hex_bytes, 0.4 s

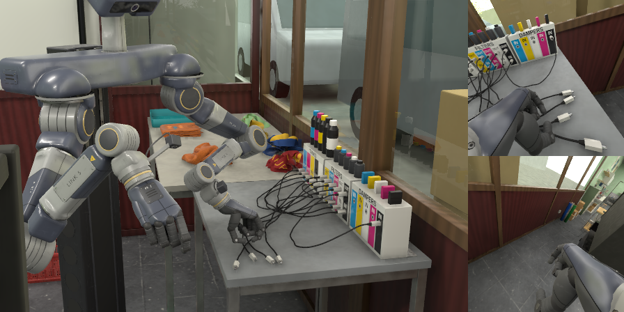R -110 458 966, 22 97 14, 52 0 -85, 36, tips 15 12 111, 15 82 113, 7 44 74, -10 40 66, -21 39 60. L 42 663 1402, 14 93 -35, -93 0 -37, 7, tips 18 -31 107, 18 -63 108, 7 -43 75, -10 -40 66, -22 -40 59. Base. Camera 692, 0 28 96, 100 0 0

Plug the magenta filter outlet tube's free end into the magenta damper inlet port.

8008008008008008009FE80080080080080080080080080080080080080080080083A80E9837EF7FF828FC57FF7C67FD81583E801800800800800800800800800800800800800
